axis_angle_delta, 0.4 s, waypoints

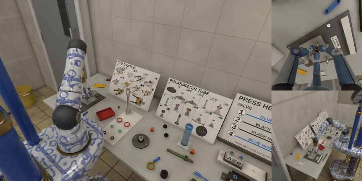R 405 366 874, 9 -3 -100, -50 86 -7, 8, tips 0 -12 146, 10 6 146, -10 6 146. Base. Camera -164 -531 1631, 66 49 -57, 61 -79 2

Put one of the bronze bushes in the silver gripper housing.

position: 0.0 0.0 -0.6; rotation: 0.72 -0.69 -0.03 0.1; gripper: 0.0; thumb: 0.0 1.3 -0.7; index: -1.7 -0.9 -1.1; middle: 1.8 -1.1 -1.2
base: 0.0 0.0 0.0
